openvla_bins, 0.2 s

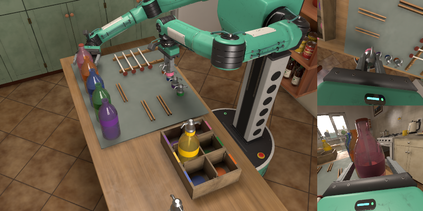R -375 -219 1545, -7 71 -70, -100 -4 6, 100. L 49 -175 1377, 7 75 66, -50 -54 68, 27. Base. Camera 1055, -2 -70 -71

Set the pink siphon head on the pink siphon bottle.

128 128 128 128 128 128 140 128 128 128 128 128 128 1 128 128 128
